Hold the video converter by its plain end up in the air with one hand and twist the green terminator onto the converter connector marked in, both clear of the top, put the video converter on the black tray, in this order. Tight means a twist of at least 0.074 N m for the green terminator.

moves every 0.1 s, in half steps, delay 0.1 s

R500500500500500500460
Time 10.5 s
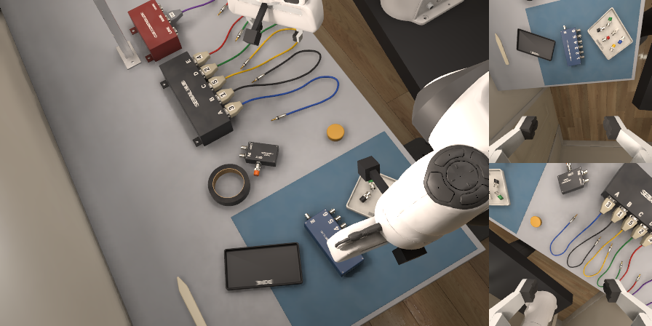C565 R496713421504599486411510544080e555623523 L535698305486599507593511536079e651615341

R506504494499498501460
R512512484496496501460
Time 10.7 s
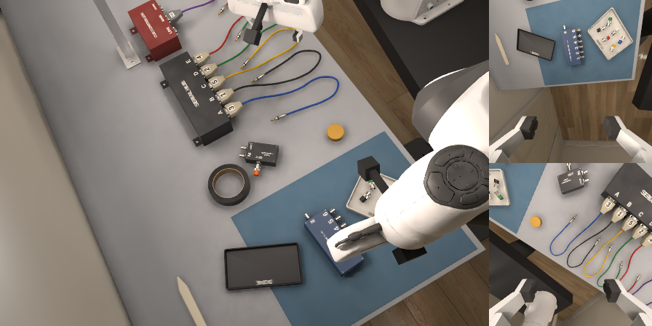C565 R496713421504599485411510544080e555623523 L535698305486599507593511536079e651615341

R529524467492490503500
R546538447487482504460
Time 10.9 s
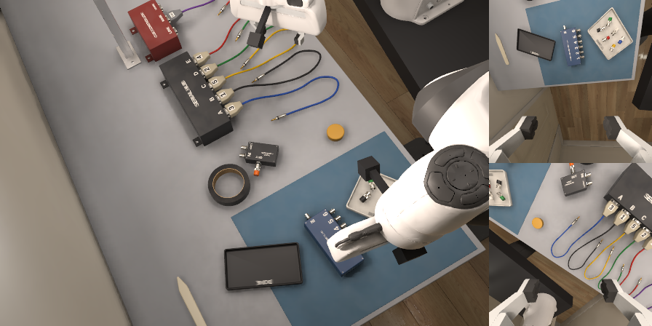C565 R499715417504598483409511540052e554623522 L535698305486599507593511536079e651615341

R555546434485478507472
R558550431483478509500
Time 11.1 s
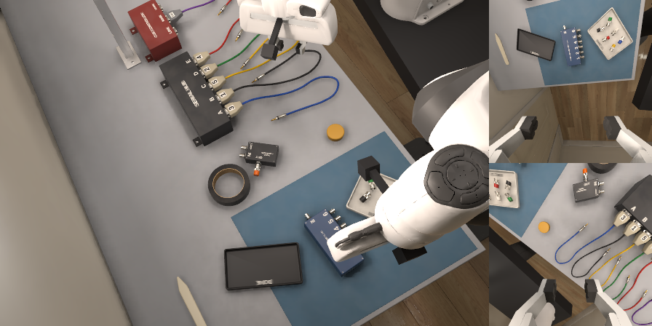C565 R504719412504598479407511534026e553623520 L535698305486599506593511536079e651615341

R559548432482478507500
R559548432483478506500
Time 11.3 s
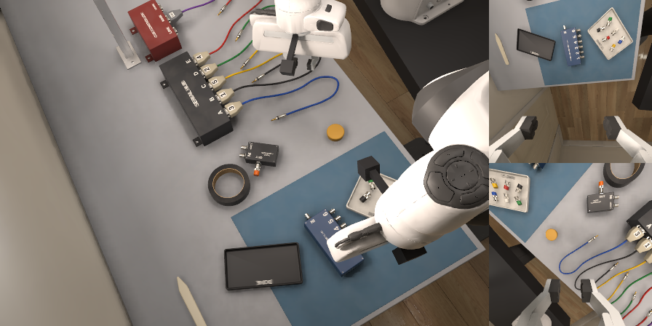C565 R512726403503596472403510524024e550622512 L535698306486599506593511536079e651615341

R558548431482478507500
R559548432482478507500
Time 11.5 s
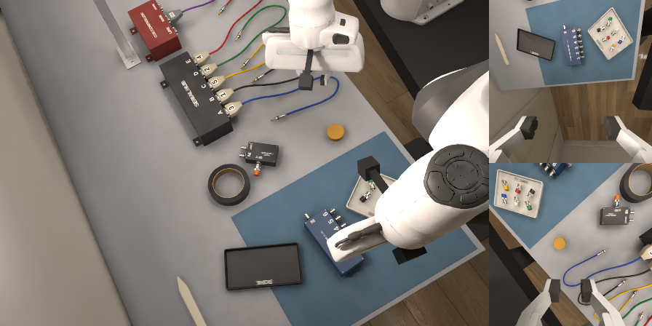C565 R516730397503595468402509517024e548622508 L535698305486599506593511536079e651615341

R557546432482480507500e472510420
R557546432482480507500e463520420
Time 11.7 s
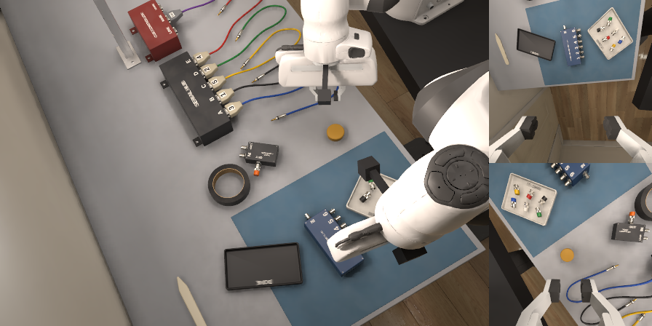C565 R524736388504592461400507507024e544623495 L535698305486599506593511536079e651615341

R554544438483480506500e466524420
R547540448486484506500e477522423
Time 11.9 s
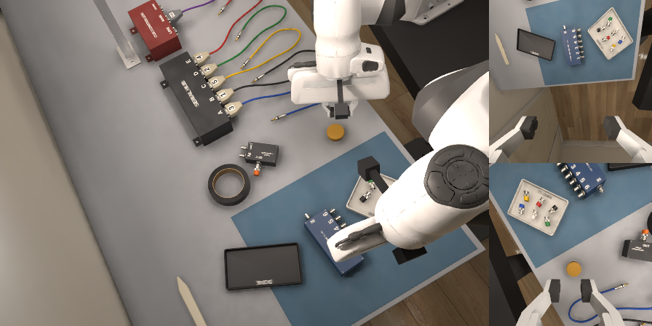C565 R529740383505590458400505500024e542624491 L535698305486599506593511536079e651615341

R540538453489488506500e483524425
R535532464493490502500e466534451
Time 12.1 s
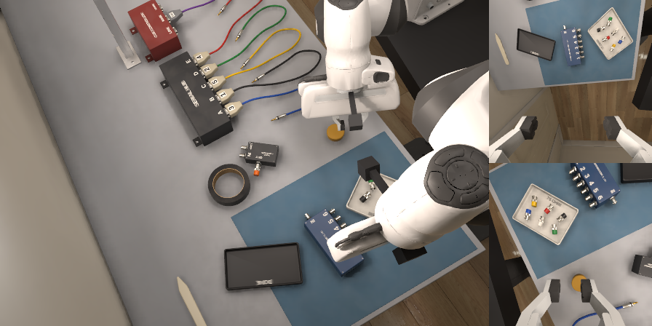C565 R535745376505588453400502494024e538628478 L535698305486599506593511536079e651615341

R524528475496494501500e449542484
R512524484496498501500e452540495
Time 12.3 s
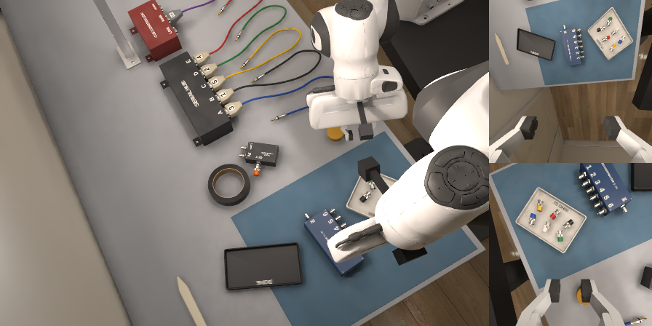C565 R538748374506587452400502491024e534633476 L535698306486599506593511536079e651615341

R511524483497498500500e460536495
R515522484499496499500e462536497
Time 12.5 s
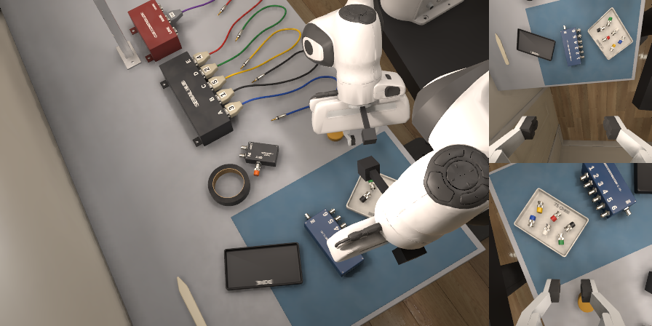C565 R539751372506587451400501491024e529636475 L535698305486599507593511536079e651615341

R512522484497496500500e466536498
R515524481e465542496
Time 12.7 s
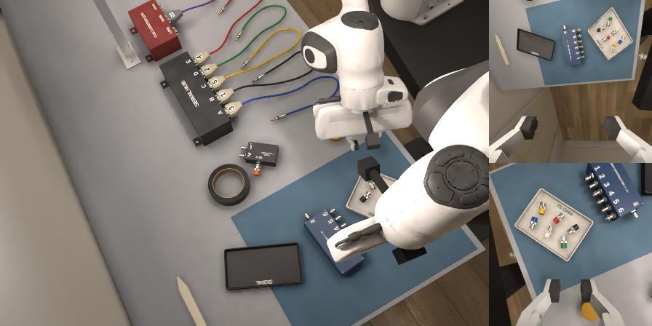C565 R540753371506587451401501490024e528638475 L535698305486599507593511536079e651615341

R522534474497498500500e455556495
R524538473497496500500e452564495
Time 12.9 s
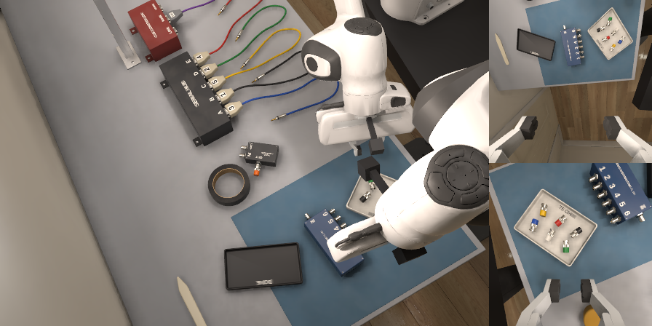C565 R543757367506586450401501489024e521646474 L535698305486599506593511536079e651615341

R518530478e465552496
R511516488e482530499
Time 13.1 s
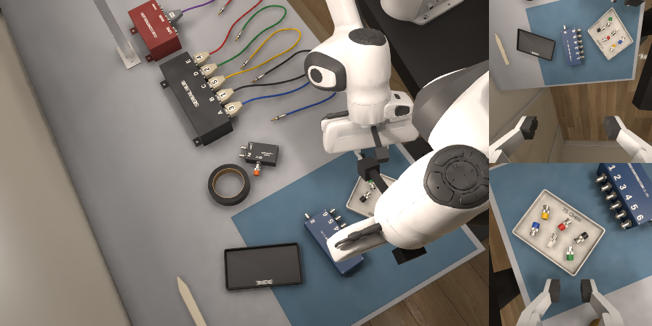C565 R545761365507586449401501487024e517652473 L535698305486599507593511536079e651615341

R504506496
hold
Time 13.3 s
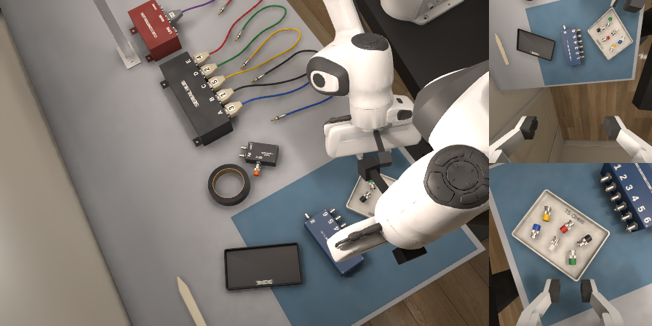C565 R545761364507586449401501487024e516654473 L535698305486599507593511536079e651615341

hold
R500510494499500501493e489518500
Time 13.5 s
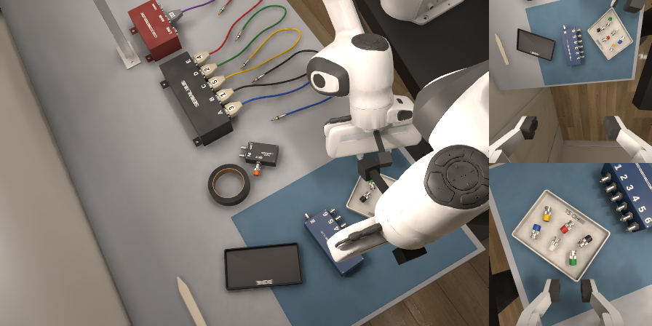C565 R546761364507586449401501487024e516654473 L535698305486599507593511536079e651615341

R498522484e479540499
R498534476e470560496
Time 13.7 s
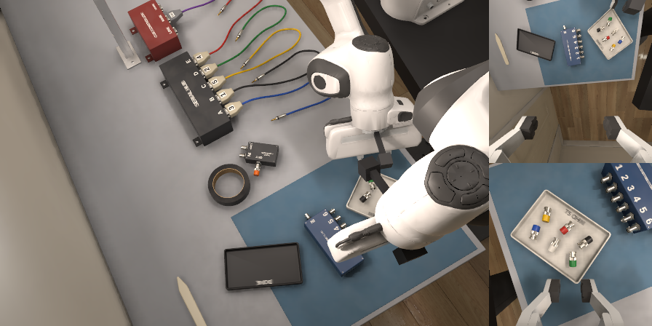C565 R546764363507586449401500487024e514658473 L535698305486599507593511536079e651615341

R499540472e469574498
R501542482e473568499
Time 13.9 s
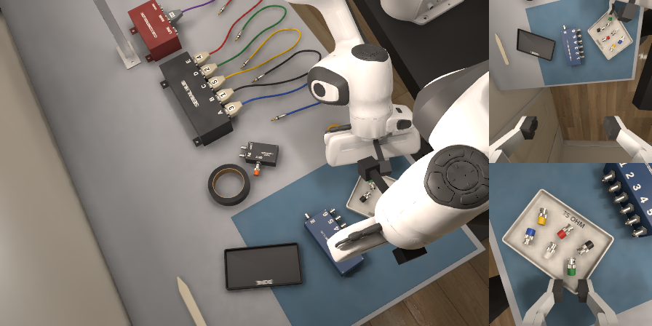C565 R546768359507586449401500487017e510666472 L535698305486599507593511536079e651615341

R498536493e482550502
R500524497e487536504
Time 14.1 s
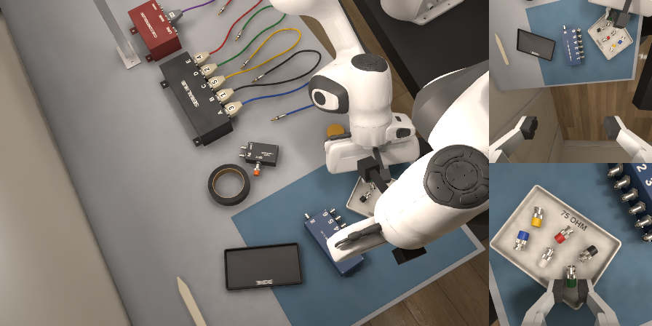C565 R545771359507586449401500487017e509669472 L535698305486599507593511536079e651615341

R500514500e490526507
Re494514506
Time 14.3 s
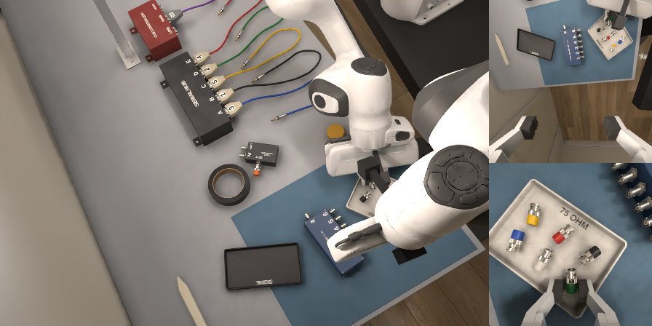C565 R545774358507586449401500487018e507674473 L535698305486599507593511536079e651615341

R500502500
hold
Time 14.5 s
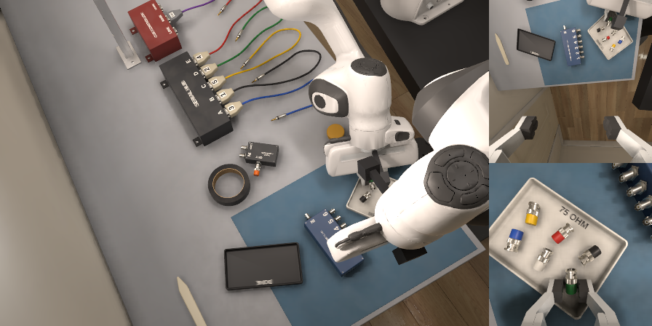C565 R545774358507586449401500487017e507675473 L535698305486599507593511536079e651615341

R500502500500500500483
Re496508504
Re495514509
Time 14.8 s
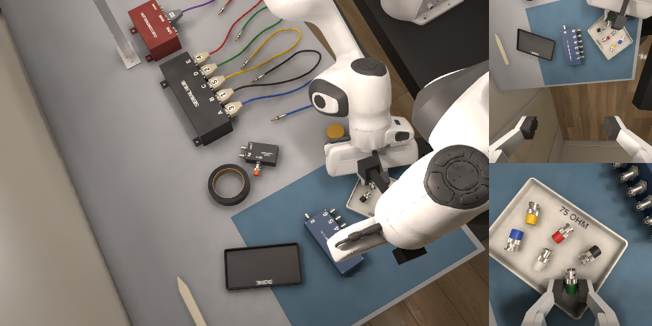C565 R546774358507585449401500487017e507676474 L535698305486599507593511536079e651615341

hold
hold
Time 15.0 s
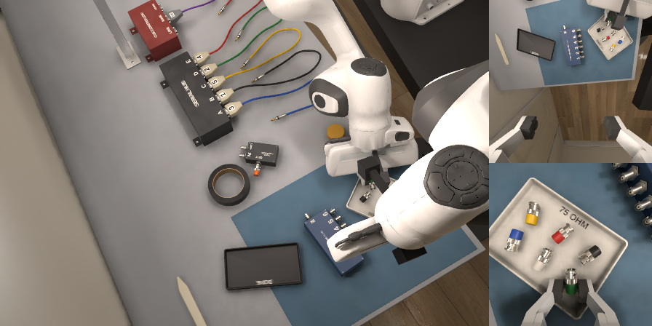C565 R546774358507586449401500487013e506677475 L535698305486599507593511536079e651615341

hold
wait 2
R500488500e495506514 L500500500500500500486
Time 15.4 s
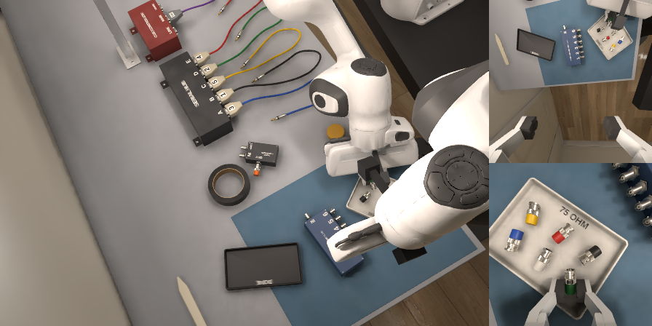C565 R546774358507585449401500487013e506677475 L535698305486599507593511536079e651615341

R497468500e491508530
R489436503503502497500e491500550
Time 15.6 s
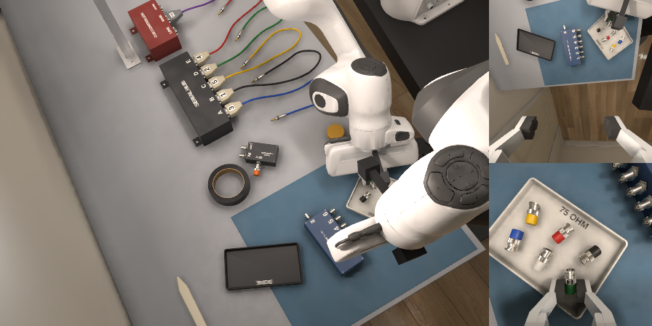C565 R545773358506586449401500487013e506677476 L535698305486599507593511536079e651615341

R476414508506502494500e497476555 L499502501
R452416518511504488500e504460557 L493508513506500506500
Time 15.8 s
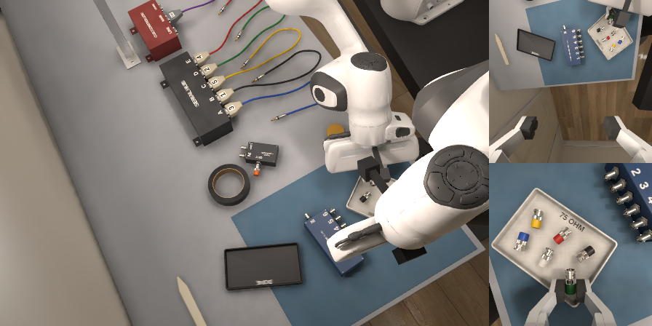C565 R544764359507586450401501488013e505675484 L535698305486599507593511536071e651615341

R430430524515506484500 L485518524513498512500
R416440527517508480500 L468532550525496524500
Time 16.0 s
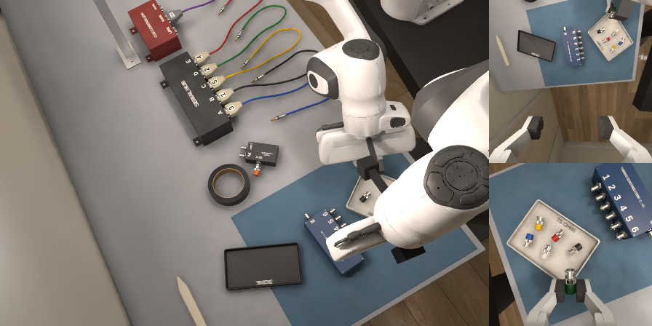C565 R538755361510588454401506490013e505671490 L534699307483598510592513536065e651614340

R416444527517510480500 L455546573533496535500
R416444527518510481500 L451552580536490535500
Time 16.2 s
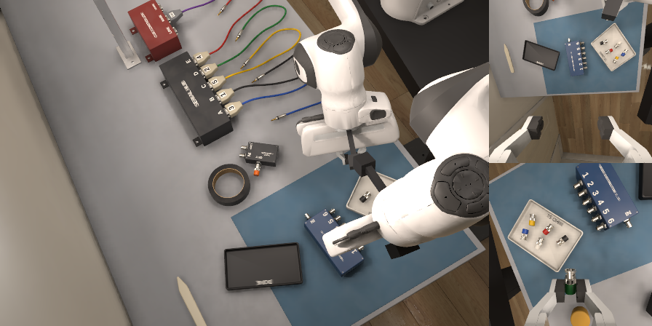C565 R528749364516590459401515493013e505670497 L530703314473594519590518539065e649614337

R417444529519508480500 L452552579537484530500
R417442529519508480500 L451552580536480526500
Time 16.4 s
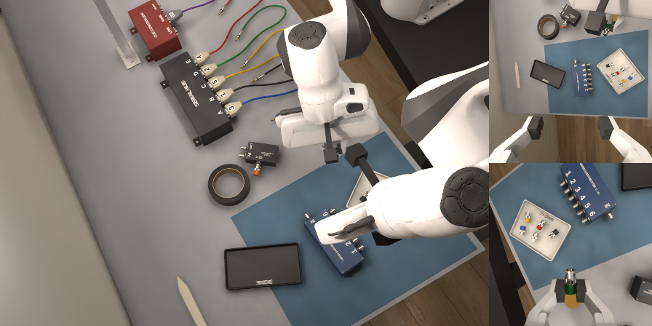C565 R519743367521591464402522498013e506670501 L524708322460587530586524546065e644613333

R416442527519510480500 L451552580533476521500
R416442527519508483500 L452552582531472514500
